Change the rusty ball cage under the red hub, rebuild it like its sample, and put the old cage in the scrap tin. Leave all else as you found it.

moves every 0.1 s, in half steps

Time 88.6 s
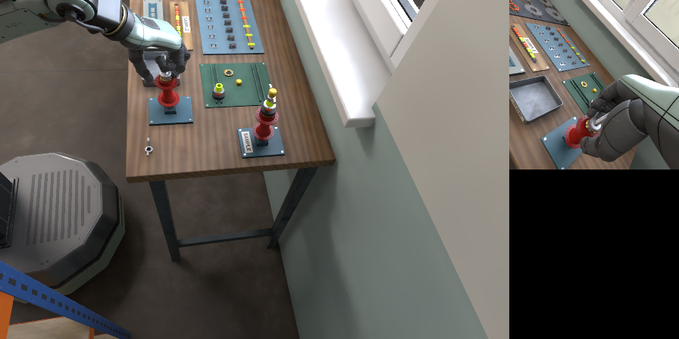C558 R459637399500600500582500558036t519529649i531584650m508586651r487548580e357608384

R517502546
R546500495
R551500451
R523500437
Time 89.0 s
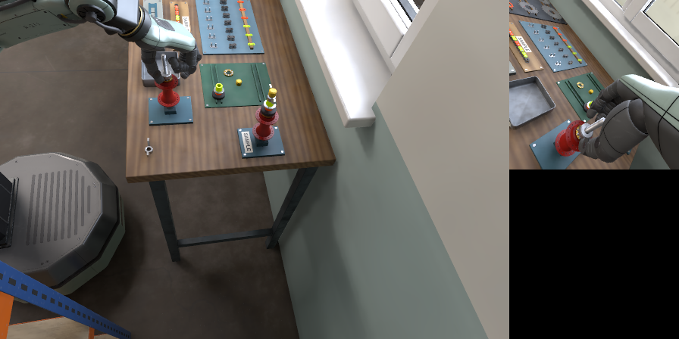C558 R468637396500600500582500558036t520528649i531583650m508583650r487548580e364608384

R485498450
R454498501
R441498557
R472502571
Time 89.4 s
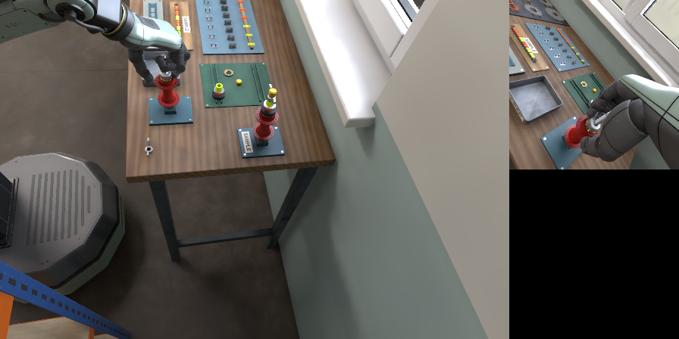C558 R459637399500600500582499558037t519529649i531584650m508586651r487548580e357608384

R517502548
R548500497
R551500451
R521500438
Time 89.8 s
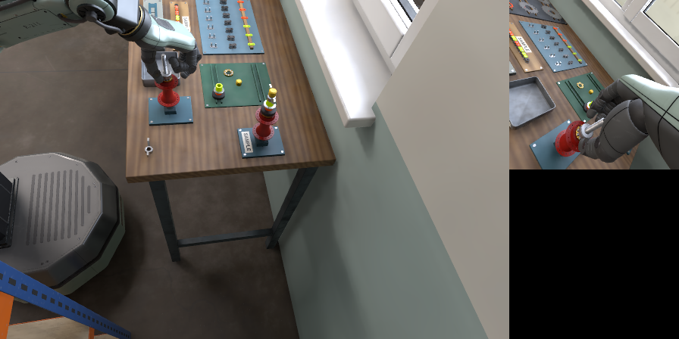C558 R468637396500600500582500558036t520528649i531583650m508583650r487548580e364608384

R485498448
R454498501
R441498557
R453502559
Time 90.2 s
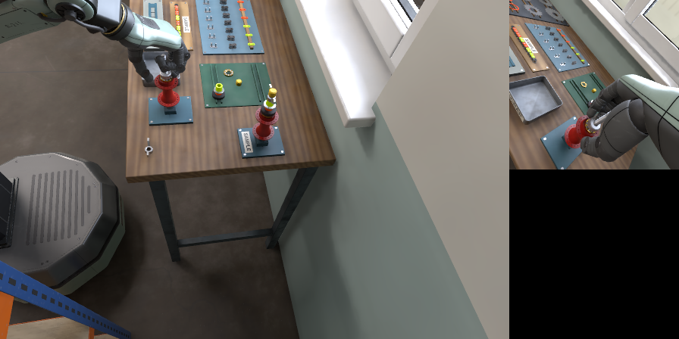C558 R459637399501600500582499558037t519529649i531584650m508587651r487548580e357608384

R477502529
Rm500495499
Rm500495499
R500500500m500495498
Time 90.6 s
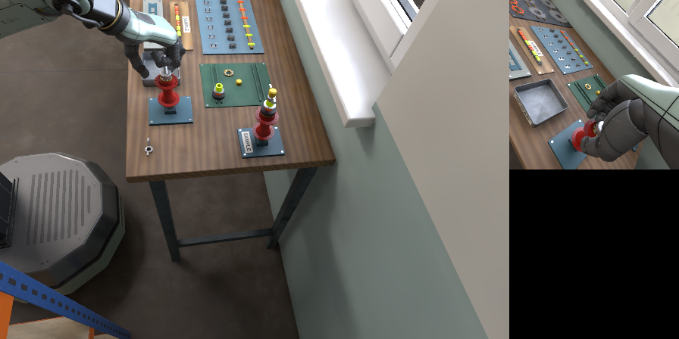C558 R457637400500600500581500558035t519530649i531583650m509585651r487548580e355609385

R516500510
R538500519m499495498
R552498493
R551500453m500501501
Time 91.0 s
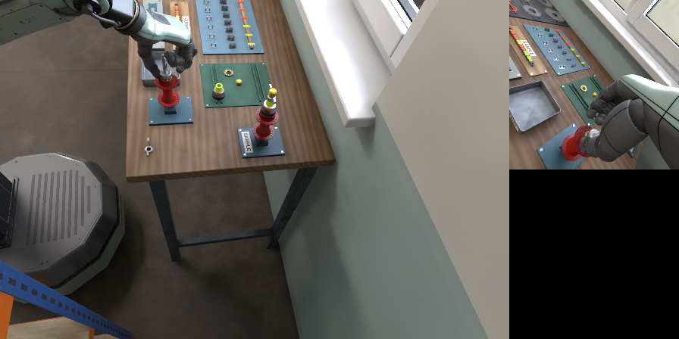C558 R465637400499600500581500558036t522526649i531583650m508580649r487548580e362608384

R521500438m500502501
R485500448
R454500499
R443498557m500501500
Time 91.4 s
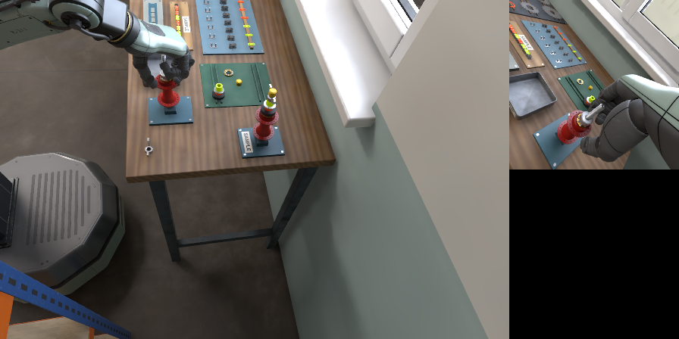C558 R462637395500600501582499558036t519529649i531587651m508582650r487548580e361608383

R471500569
R517502546
R548500497m500498500
R553500451
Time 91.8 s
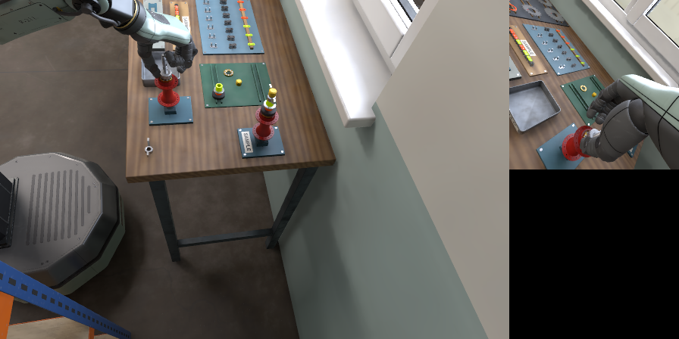C558 R465637400500600500582500558038t520526649i531583650m508583650r487548580e361608385

R523500437
R483498450
R452498501
R441498557
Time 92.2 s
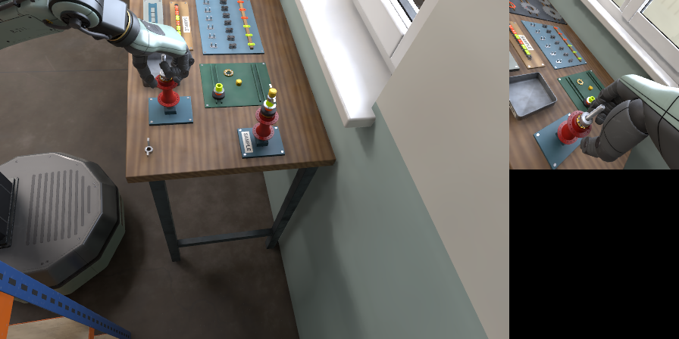C558 R462637395500600501582499558037t519529649i531587651m508583650r487548580e361608383

R473502569
R519502544
R548500495
R551500453
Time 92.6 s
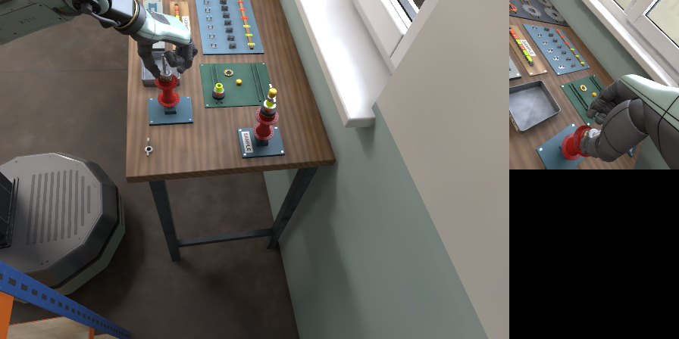C558 R465637400500600500582500558038t521526649i531583650m508583650r487548580e362608384

R527500449
R497498470
R476498501
R473498525
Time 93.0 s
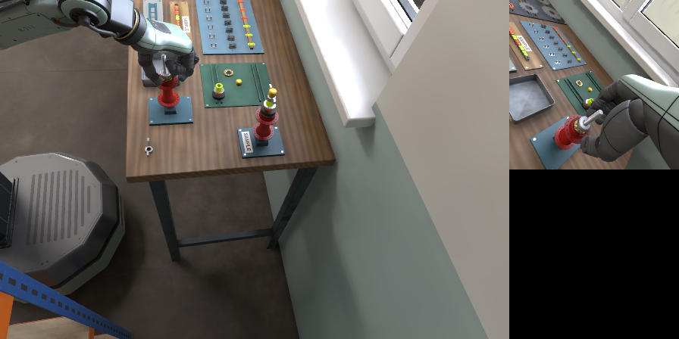C558 R465637396500600500582500558034t519529649i531583650m508583650r487548580e363608383

R481500524
hold
hold
hold
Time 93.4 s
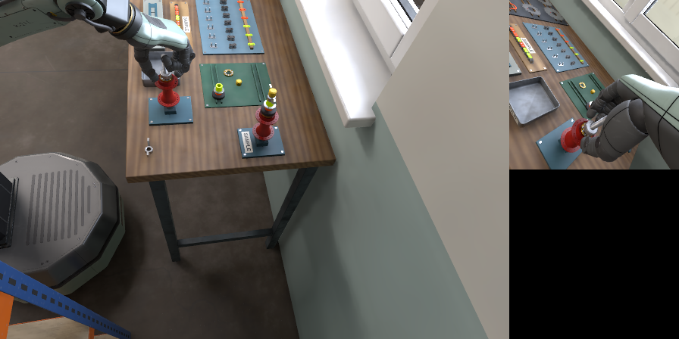C558 R463637398500600500582500558034t519529649i531583650m508583650r487548580e361608384

Ri500498500m500499500
Rt500504500i500494500m500495500
Rt500508500i500494500m500495500
Rt500504500i500494500m500495500
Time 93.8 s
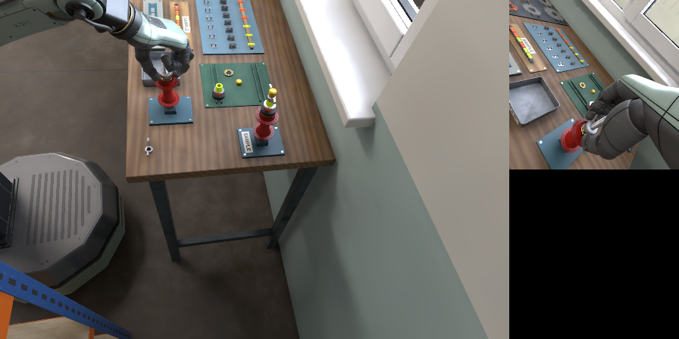C558 R463637398500600500582500558024t519535649i531577650m508578650r487548580e361608384

Rt500504500i500495500m500495500
Rt500504500m500495500
hold
Rt500503499i499496499m500499499r500500499
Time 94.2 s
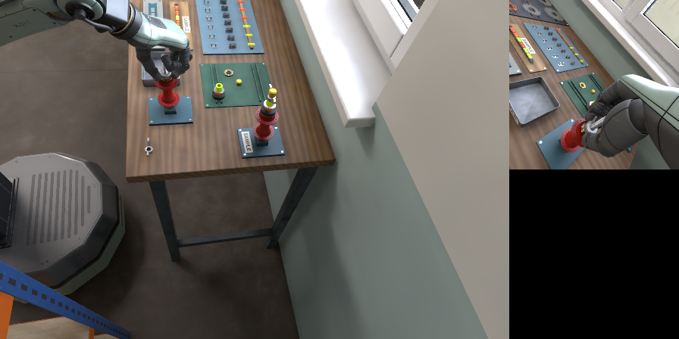C558 R463637398500600500582500558019t519536649i531574651m508574650r487548580e361608384

Rt501507498i499494498m500497498r500500497
Rt501509497i499493498m500496498r500500496
Rt501510497r500500496
R500490500t501511497i499492498m500495498r500500496
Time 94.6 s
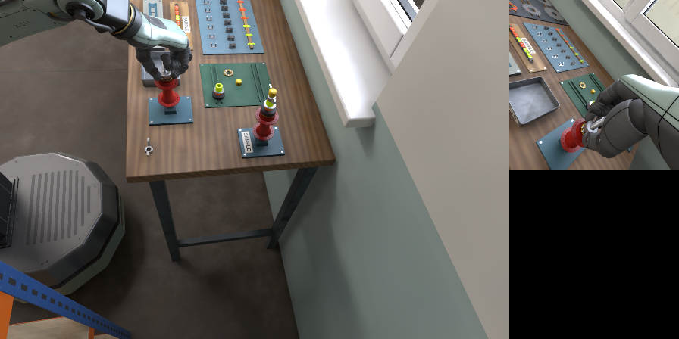C558 R463637398500600500582500558017t519537648i531573650m508573649r487548575e361608384

R500476500r500500497
R500462500r500501497
R500452500r500501497
R500446500
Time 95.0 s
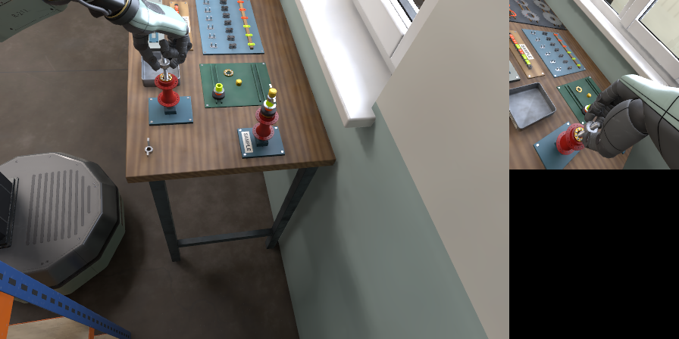C558 R463628398500600500582500558017t519537648i531573650m508573649r487549571e363608384

R500446500m500496499r500501497
R500454500t501511497r500501497
R500464500t501512497i498492497m500495498
R500480500r500502498
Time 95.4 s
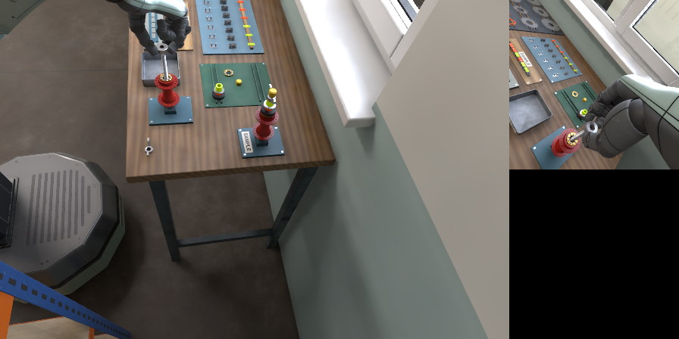C558 R463619398500600500582500558016t519537648i531573650m508572649r487550568e368607383

R500492500t501511497m500496498
Rt501508498i499494498m500498499
hold
Rt501509498
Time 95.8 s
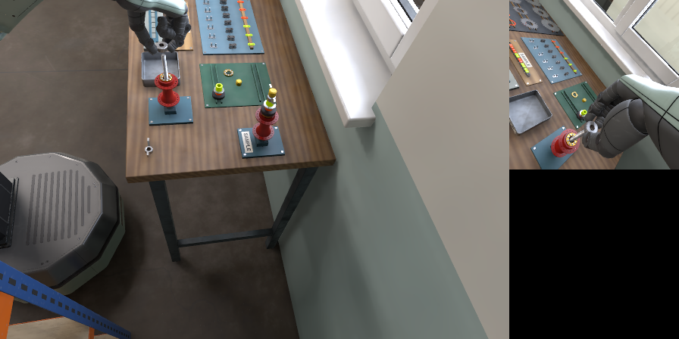C558 R463618398500600500582500558017t519537648i531573650m508573649r487552567e369607383

R500486498500502500500
R502470492500504500500
R505486476500514500500
R507522456500526502500
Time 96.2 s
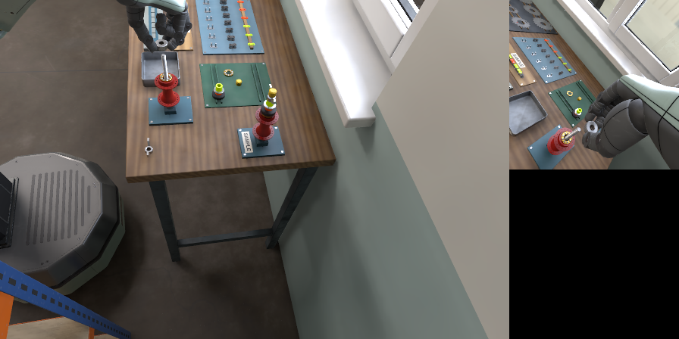C558 R464616394500600500586500551017t519537648i531573650m508573649r487552567e370606383

R509550446500534502500
R509562444498534500500t502510497i499493498m499497499
R509570444498534498500t502512497m499496499
R509578448498532498500t502513497i499492498
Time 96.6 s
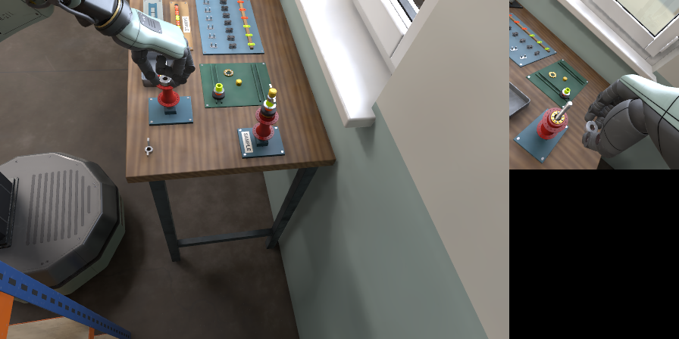C558 R466630382499600500596501528016t520537648i531573650m508573650r487552567e363608383

R507588460498524498500
R503596474498516498500i498491497m500496498
R502600488t501510497
R500600496t500509497i498492497
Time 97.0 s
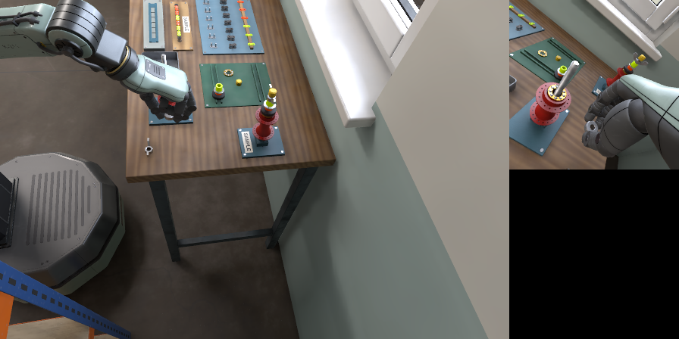C558 R467651377499600500598501518016t520538648i531572650m507572649r487552567e356608384

R498594500
R498582502t500512497
R500558502
R500534500
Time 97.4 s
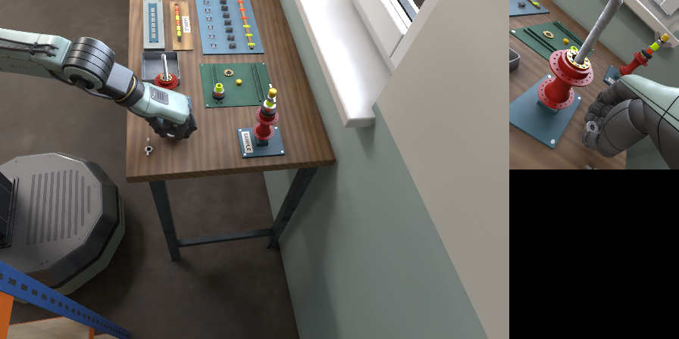C558 R467666377500600500598500518016t520538648i531572650m507572649r487552567e354609384

R500516500
R498506500500502500500
hold
hold
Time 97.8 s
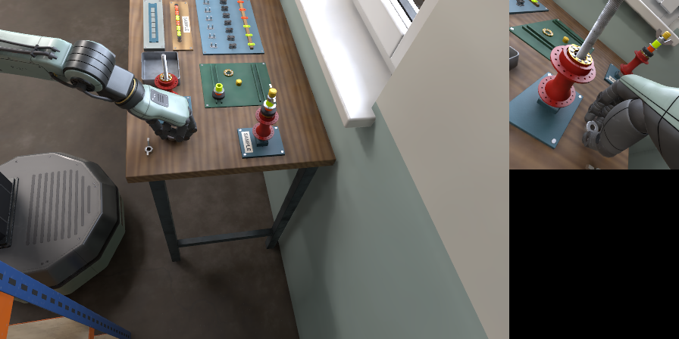C558 R467667377500600500598500517015t520538648i531572650m507572649r486552567e354609384

R500504502500498500500t500507498i499495499m500498499
Rt500501500i500499500m500499500
Rt500499500i500501500m500501500
hold
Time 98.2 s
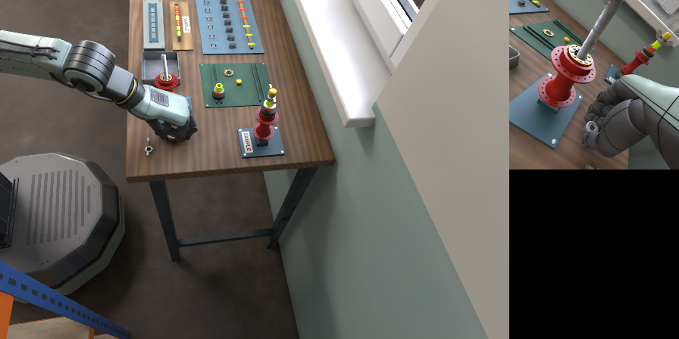C558 R467667377500600500598500518018t519537649i531573650m507574650r487552567e354609384

R498504500t500499500i500501500m500501500
Ri500502500m500501500
Rt500495500i500505500m500504500
R498500500t500490500i499511500m500509500r500498505
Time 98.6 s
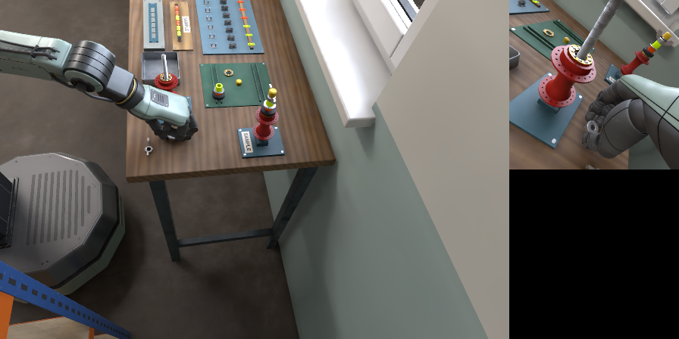C558 R467667377500600500598500518023t519535648i531576650m507577650r487552567e354609384

R498482500t500485500i499515500m501512500r500498506
R500462500502502500500t500487500i499514499r500499506
R496458502512508498500t500496500i500505500r500499507
R490466502522514498500t500501500i500499500r500499506
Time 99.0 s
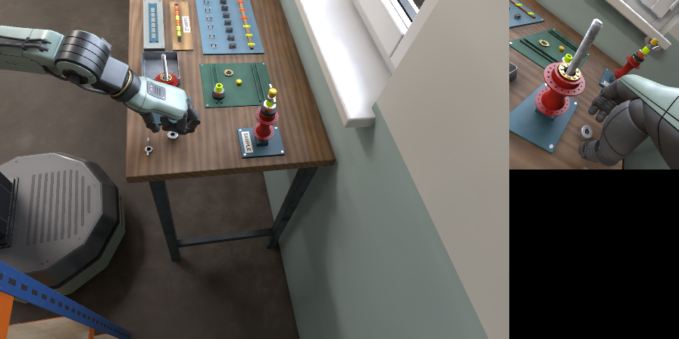C558 R466660377501600506599498514048t519522648i530590650m508588650r487549576e353609384

R488478500528518497500r500499505
R488488502532520495500r500499502
R488492504532520495500
R486494502532520495500
